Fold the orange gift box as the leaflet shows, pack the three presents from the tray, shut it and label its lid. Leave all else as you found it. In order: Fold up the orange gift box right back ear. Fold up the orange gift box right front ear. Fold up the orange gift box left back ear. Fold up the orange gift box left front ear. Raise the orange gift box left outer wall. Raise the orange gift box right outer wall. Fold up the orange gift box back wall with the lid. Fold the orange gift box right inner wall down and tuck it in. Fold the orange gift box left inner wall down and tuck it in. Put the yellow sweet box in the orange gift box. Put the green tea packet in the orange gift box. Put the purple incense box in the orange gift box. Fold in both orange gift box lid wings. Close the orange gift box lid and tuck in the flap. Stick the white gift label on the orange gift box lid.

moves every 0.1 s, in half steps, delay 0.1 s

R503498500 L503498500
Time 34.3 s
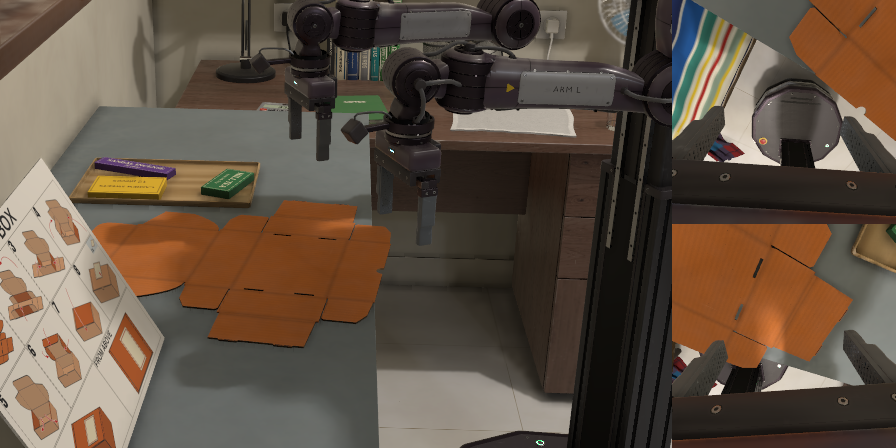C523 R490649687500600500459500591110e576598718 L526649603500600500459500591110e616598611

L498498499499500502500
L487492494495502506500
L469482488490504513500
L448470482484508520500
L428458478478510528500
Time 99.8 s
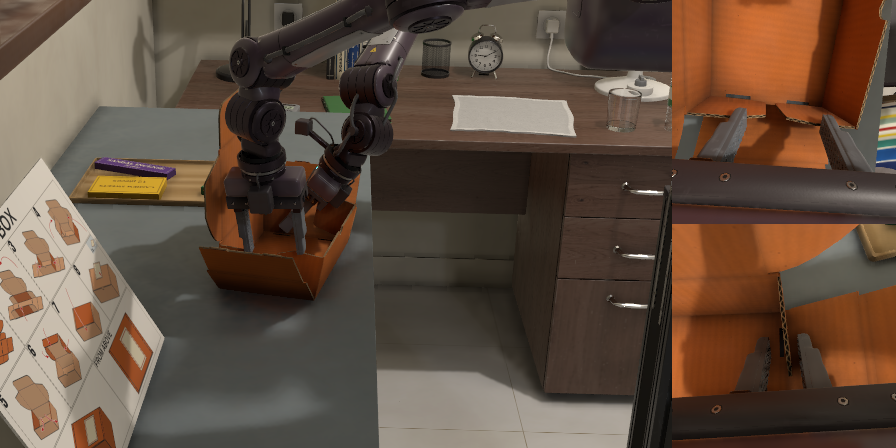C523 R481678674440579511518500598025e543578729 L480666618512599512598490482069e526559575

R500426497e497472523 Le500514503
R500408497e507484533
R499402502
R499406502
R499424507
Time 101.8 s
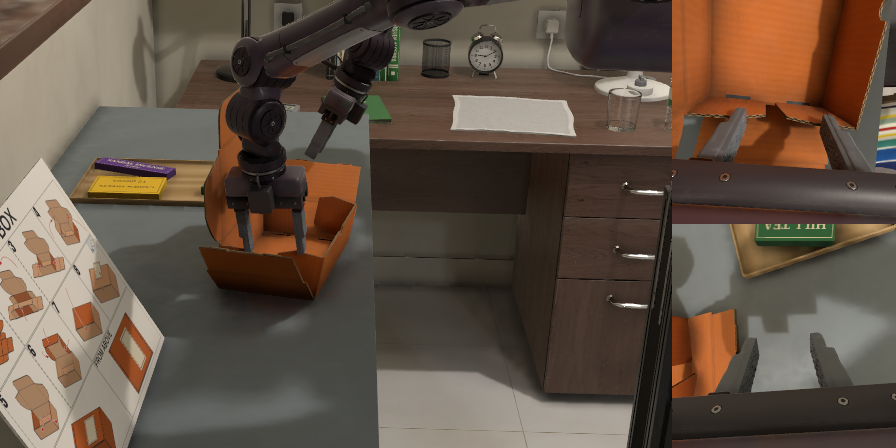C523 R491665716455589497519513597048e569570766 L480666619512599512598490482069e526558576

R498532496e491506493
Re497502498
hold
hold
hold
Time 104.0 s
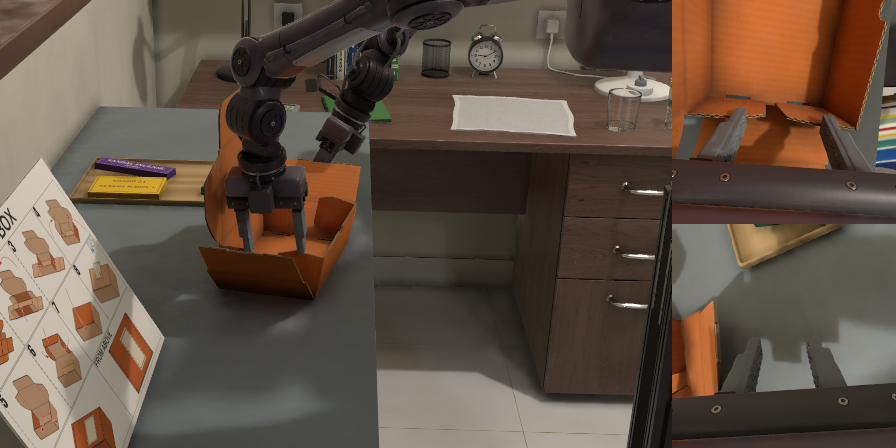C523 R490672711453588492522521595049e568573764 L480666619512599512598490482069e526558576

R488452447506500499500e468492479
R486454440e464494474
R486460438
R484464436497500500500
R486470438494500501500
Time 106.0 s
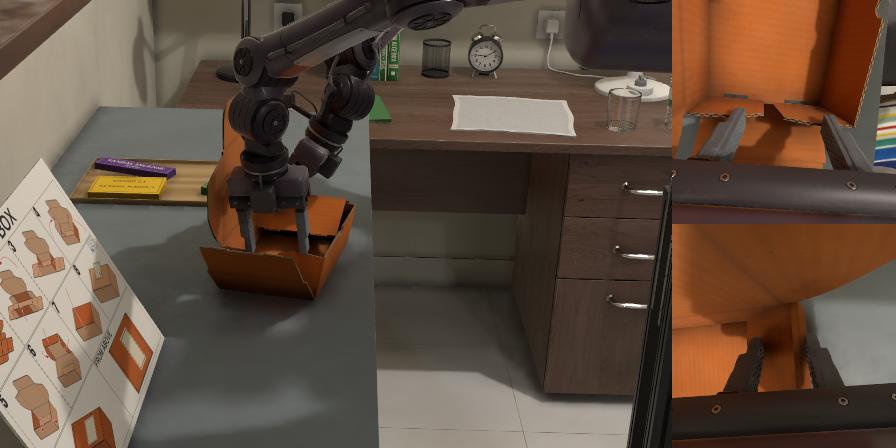C523 R479670671451587500522512597040e546580734 L482666618512599511598491481070e527558574

R498558506520500501500 L501494498
R499562507517500498500
R501560508512500497490
R503554512508500496490
R505546517507500495490
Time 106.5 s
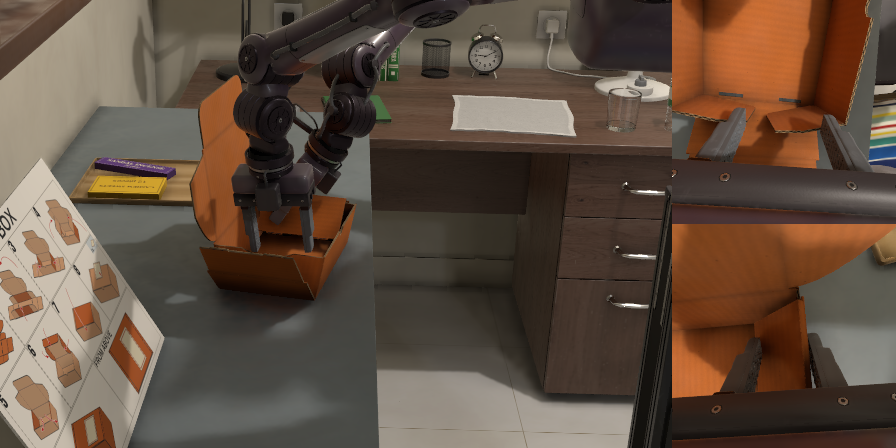C523 R478674671447584510523503597042e544583727 L482665618512599511598491481070e527557574

R508540522
R510536529
R511532532505500494490
R509530533505500494490
R511530532507500495490
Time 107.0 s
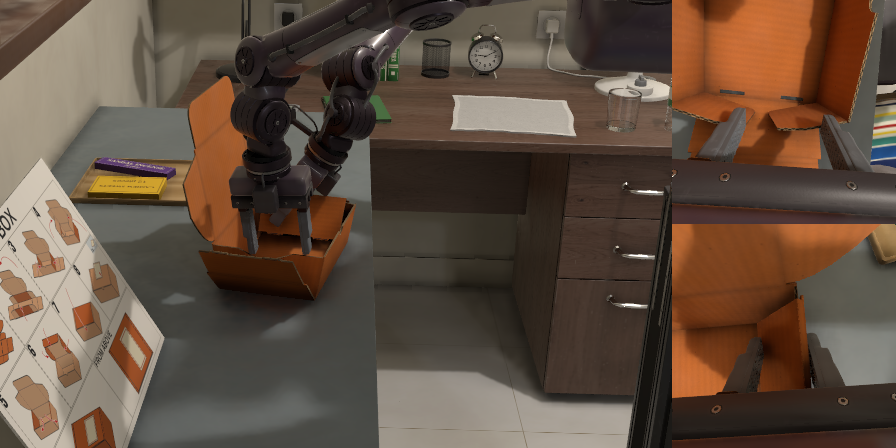C523 R478675671447585509522503597039e545583730 L482665617512599512598490481070e527557573

hold
hold
hold
hold
hold
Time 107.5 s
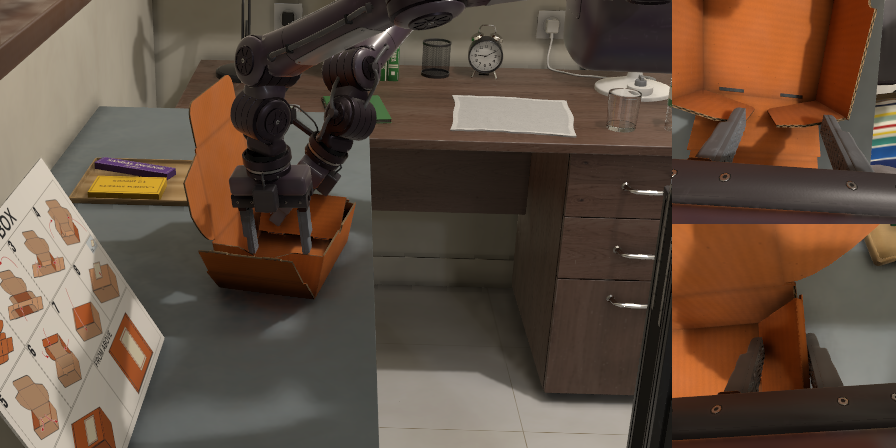C523 R478675672447584510522503597037e545583730 L482665617512599512598490481070e527557573

R511526524505500494490
hold
hold
R509526517
hold
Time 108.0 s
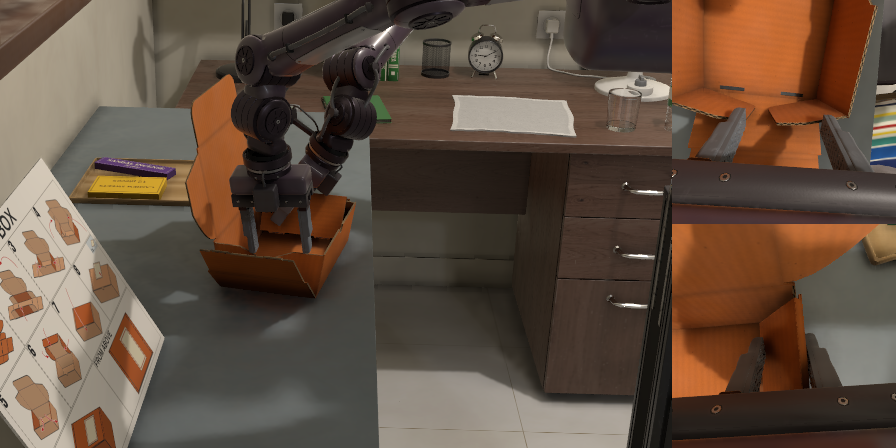C523 R478675673448585510522503597035e545583730 L482665617512599511598490481070e527557573

hold
R508524516505500494490
hold
R509522515
hold
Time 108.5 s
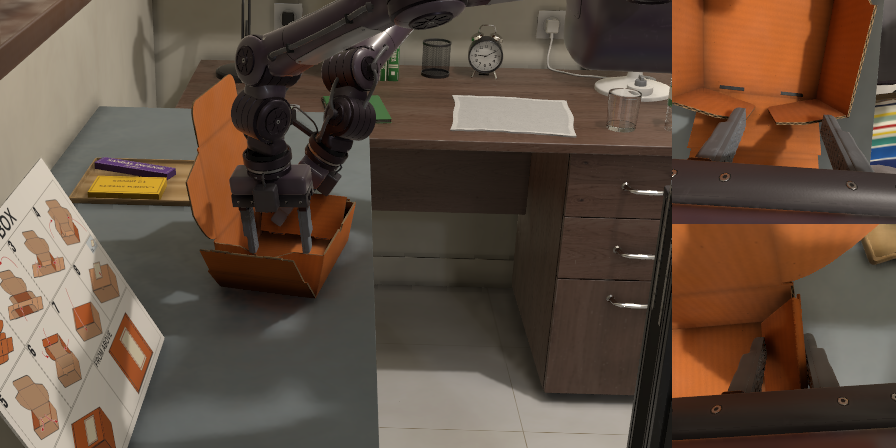C523 R478676674448585510523502597033e545583730 L482665617512599511598490481070e527557573

hold
R507520513504500495490
hold
R508520512502500497490
R508520512502500497490
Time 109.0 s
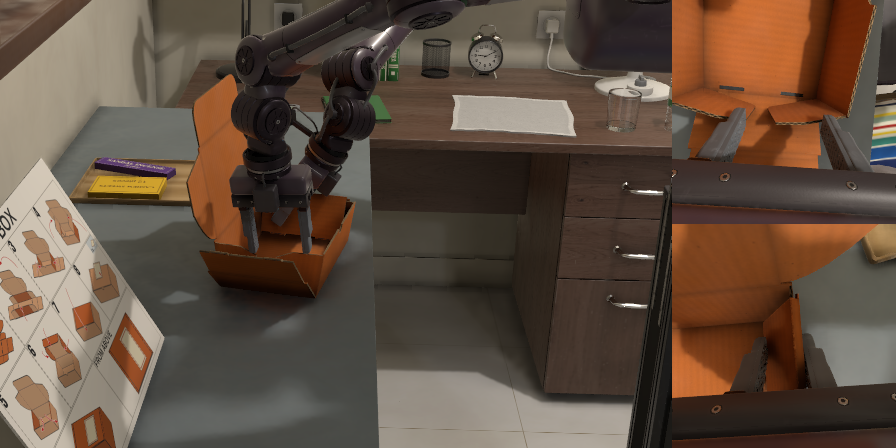C523 R478676674448585510523502597030e546583730 L482665617512599511598490481070e527557573

R507520511504500495490
hold
hold
hold
R505518507504500498490
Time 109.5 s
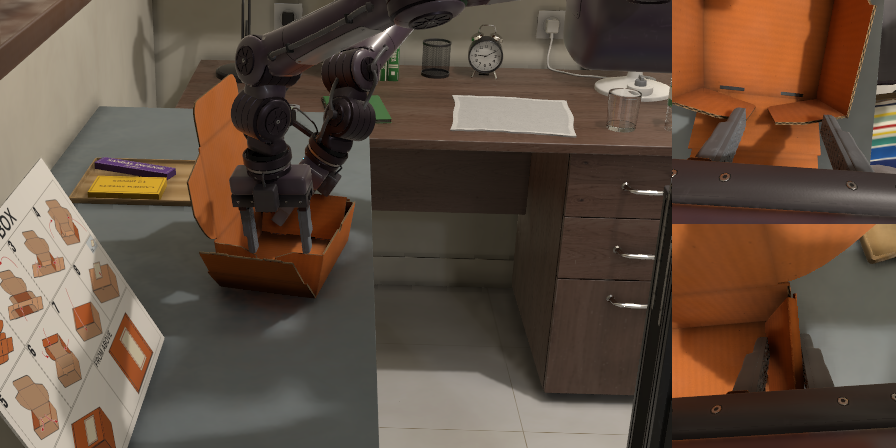C523 R479676674449585510523502597027e546583730 L482665617512599511598490481070e527557573

R506520505
R506520502502500497506
L500500500
hold
hold
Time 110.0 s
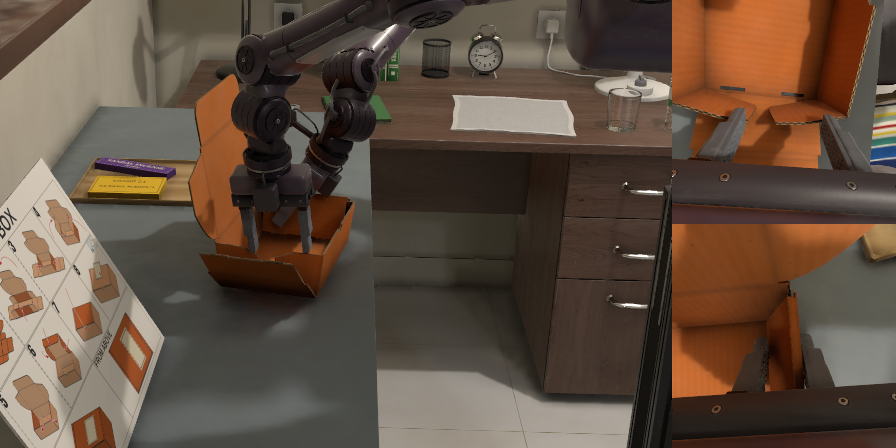C523 R479678674449585511522501597034e546584730 L482665618512599511598490481070e527557573

R502506504
hold
R503504502
R501504498
R501506493e492500481
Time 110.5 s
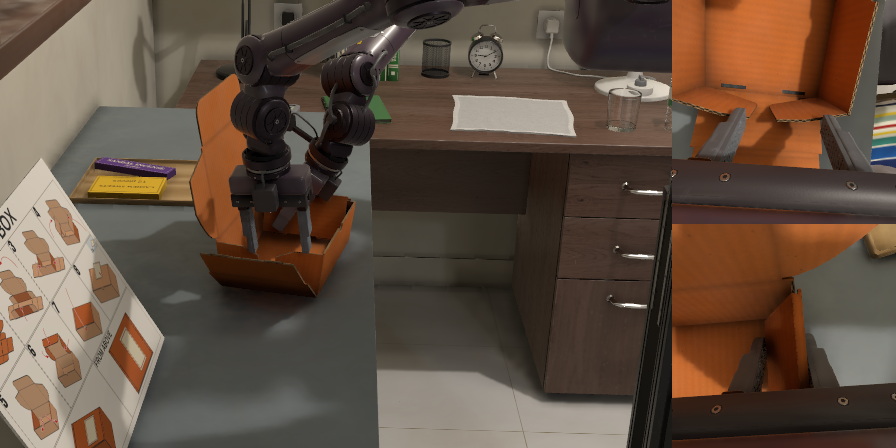C523 R479678674449585511523501597033e546584729 L482665618512599511598490481070e527557573

R500508487
R500506490501500498490
R503504500501500498490
R505502509501500498490
R506498515
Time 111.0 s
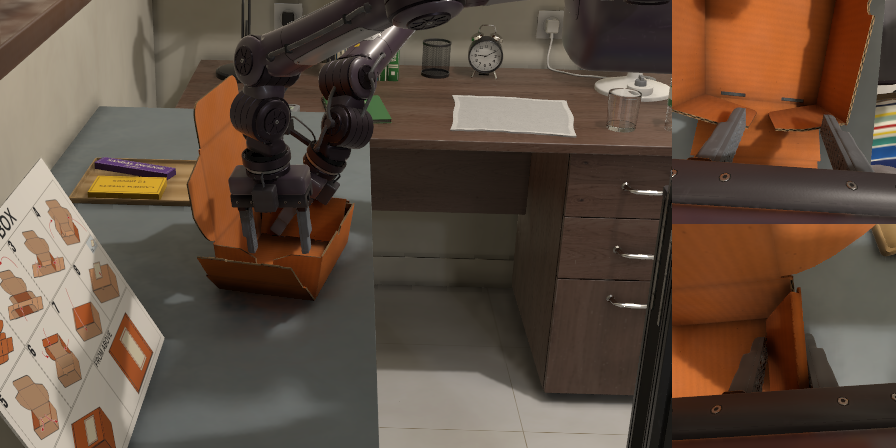C523 R478679672450586511523501597027e545584727 L481665617512599511598490481070e527557573

R507496521503500500490
R505494519502500501490
R504494514502500501490
hold
R502498504500500500490
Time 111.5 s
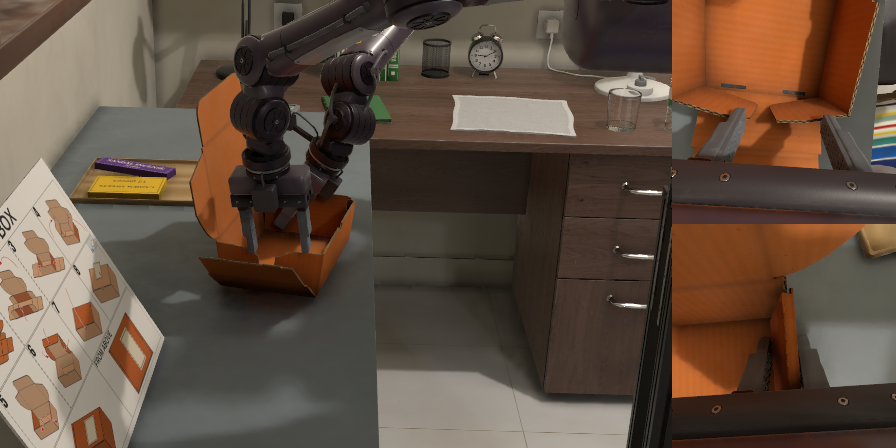C523 R479678676450586512523500597021e545583730 L481665618512599511598490481070e527557573

R502498501500500500490
R502498501500500500491
R503498500500500500493
R503498500500500500494
R503498500500500500495
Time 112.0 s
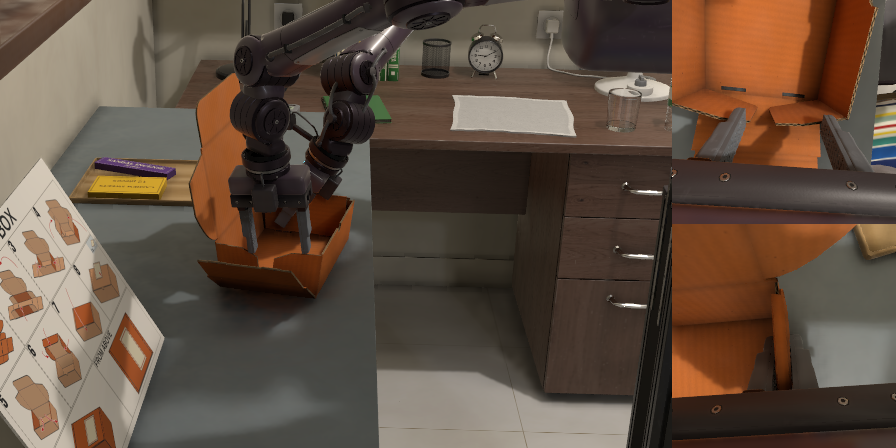C523 R479678676450586512523500597009e545583730 L481665618512599511598490481070e527557573

R503498500500500500495
hold
hold
hold
hold
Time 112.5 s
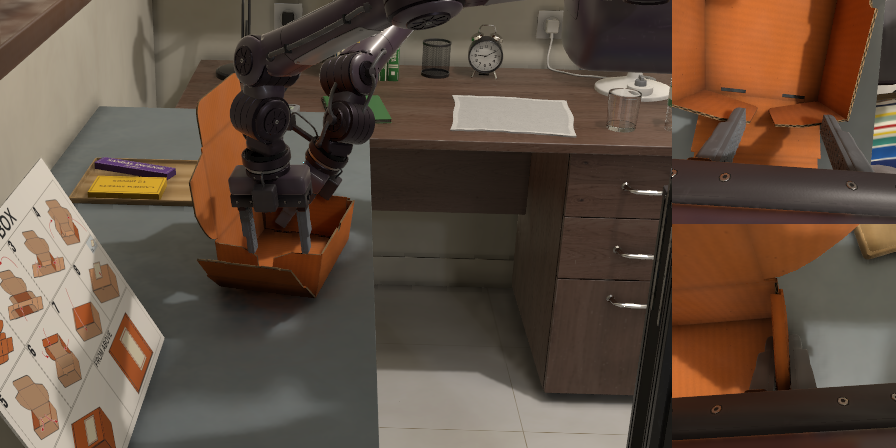C523 R479678676450586513523499597009e545583730 L481665618512599511598490481070e527557573

R505496504
hold
hold
R503502500498500503507 L503480500500494500497
R503508500 L502460501502488501500
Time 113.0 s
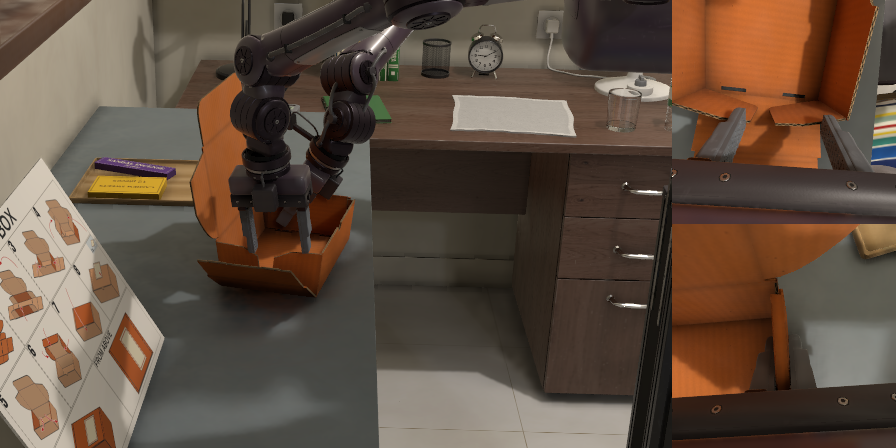C523 R479678676450586512523499597009e546583730 L481664618512599512598490483070e527556572

R504516498 L500452503505478504500
R502520497500498500500 L502454501506468505500
R504530495 L500456500508466503497
R502538494498500499507 L494460501508466503500
R502542494 L490468497508464503497
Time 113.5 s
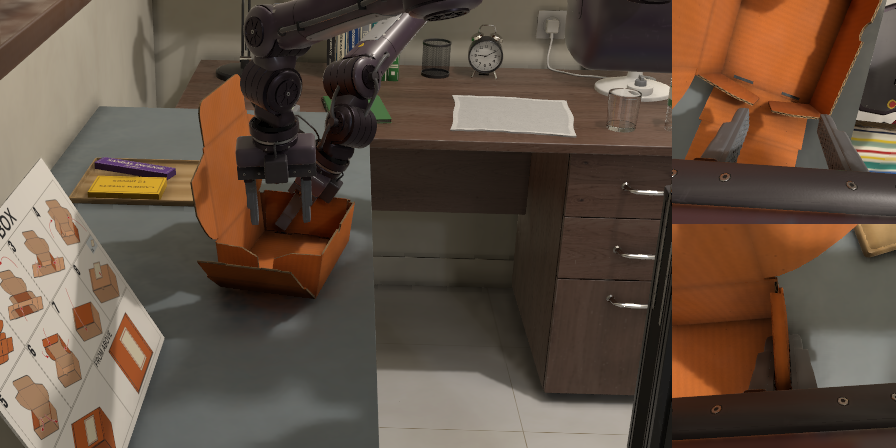C523 R479680676449585512523500597010e546584729 L482651618503598519599495510064e531552561

R502544494e497512478 L487474490508464503500e517494465
R502544494 L485482480508464503497
L483488473508464503500
R499540494500498503500 L481498467508466503497
R499538494 L477504458508466503500
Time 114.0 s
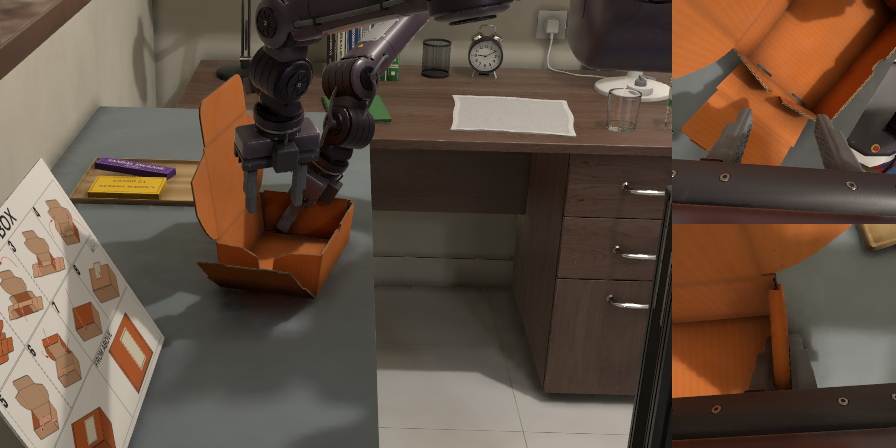C523 R480681676451587512523500597009e545584728 L478646612492596525590497543055e537553551

R499532494 L477508456508466503497
R499526494 L475508454508464503500
R499520494 L477508456506464505500
R501516498 L479506455506464505500
R503514500 L481504457506466505500
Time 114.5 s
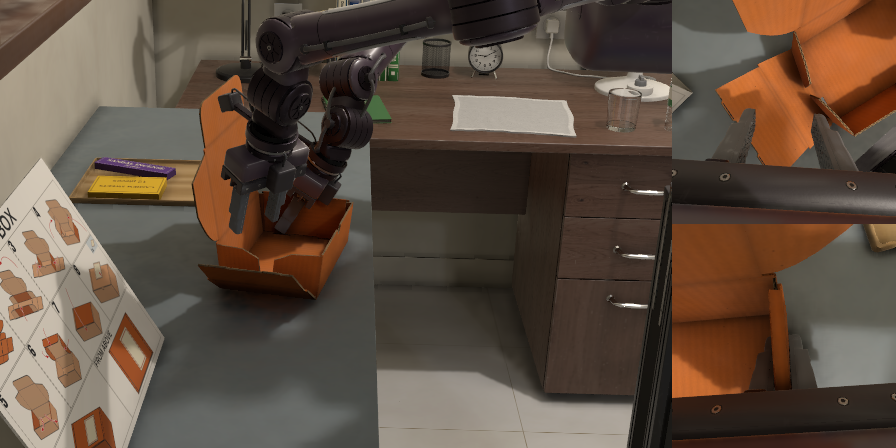C523 R479681675452587511522500598009e545584728 L472648600479594527571496571052e544556542

L481504457506466505500e517502482
L482506455508464503500
L481506457508464503500
L479508455506466505500
L479510455506466505500
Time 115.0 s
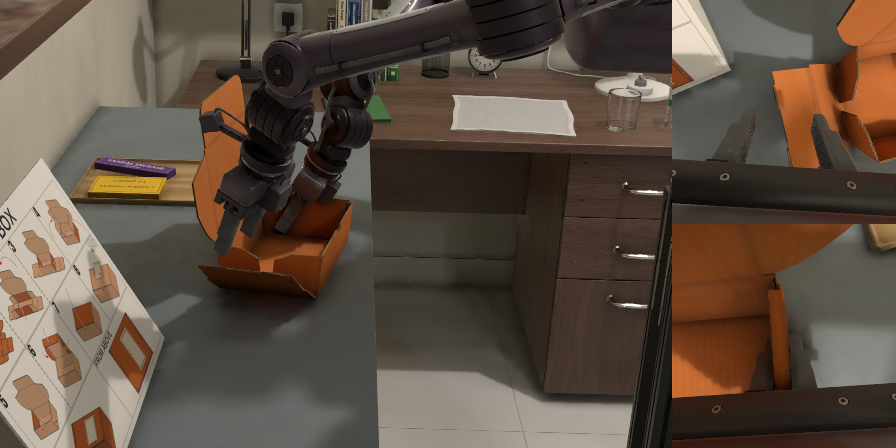C523 R479681675452587511522500598009e545584728 L466650587467591524544493590052e549558537

L481520459506466505500
L482534465508470503500
L488554480506480502500
L491568495504490501500
L495568506503498500497
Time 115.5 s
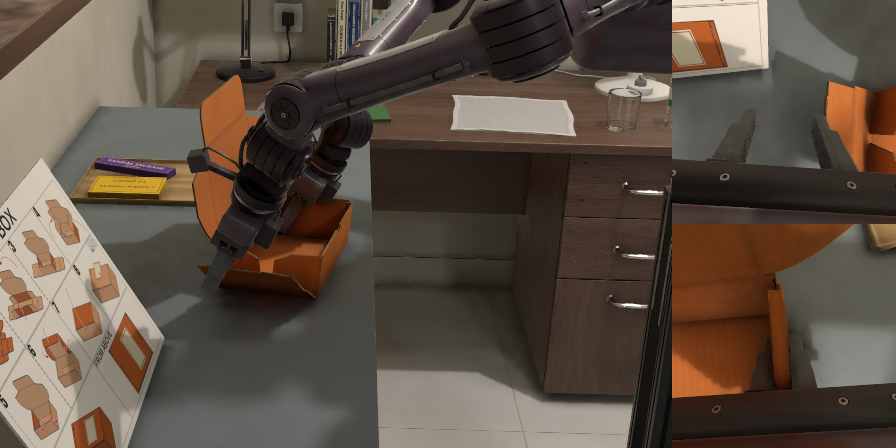C523 R479681675452587511522500598009e545584729 L461662580460589521523488597052e550565538

L497556508503500500500e479524527
L499532504
hold
hold
hold
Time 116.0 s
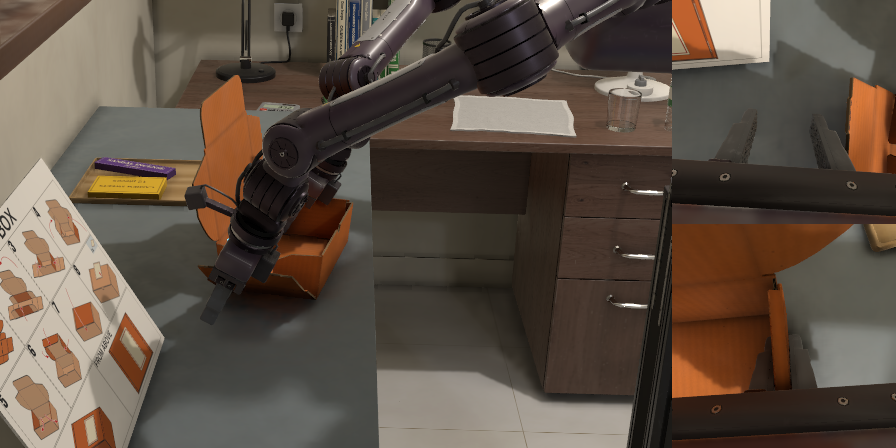C523 R479681675452587511522500598009e545584728 L461670580460589522523486596049e548568541

hold
hold
R503506500502500507490
R503498500
R503490500
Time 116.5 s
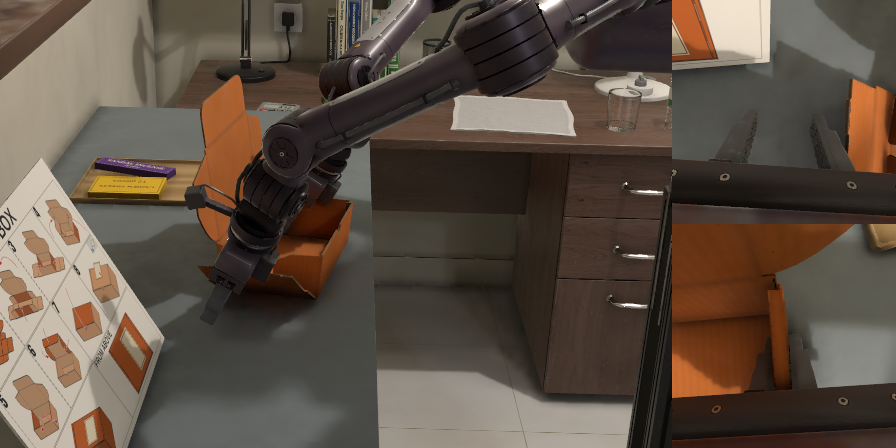C523 R479680675452587511522500598010e545584729 L460670580460589522523486596049e548568541

R502486501501502506523
R502488501
hold
hold
hold
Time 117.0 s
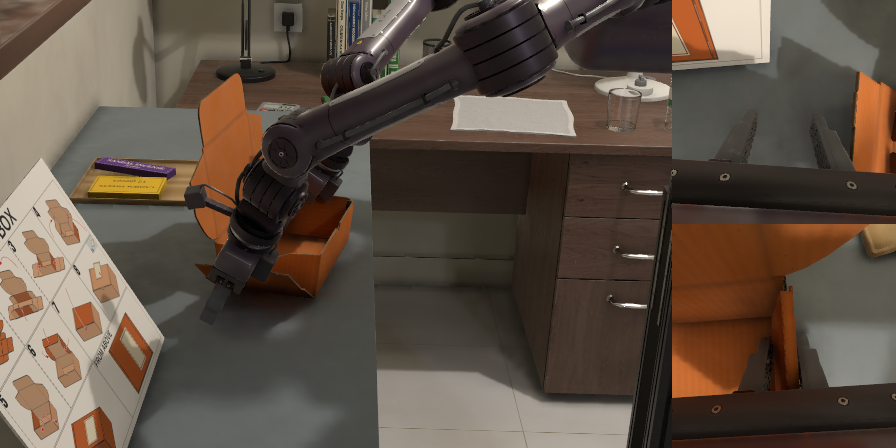C523 R479678675450586512523500597033e545583730 L461670580460589522523486596049e548567540

hold
hold
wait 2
R502502497
R499504492 L503498502
R500504487500500500497
